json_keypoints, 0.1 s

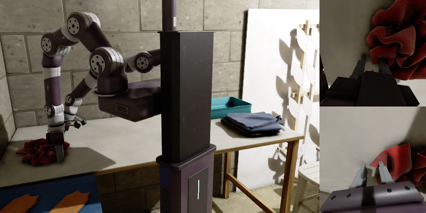R 545 196 820, 21 35 -91, -86 50 -1, 36. L 353 279 817, 0 -1 -100, 90 -43 0, 41. Base. Camera -736 730 1342, 68 -68 -27, -71 -71 -2
{"right": {"points": [519.6, 153.5, 929.3, 569.3, 182.1, 820.3, 521.1, 210.1, 819.9]}, "left": {"points": [353.3, 280.1, 937.5, 380.2, 266.5, 817.4, 325.3, 292.5, 817.5]}, "base": [0.0, 0.0, 0.000]}

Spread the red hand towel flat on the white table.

{"right": {"points": [519.4, 153.8, 926.2, 569.1, 182.1, 817.1, 521.0, 210.2, 816.7]}, "left": {"points": [353.6, 280.2, 935.6, 379.9, 266.4, 815.4, 324.9, 292.4, 815.8]}}
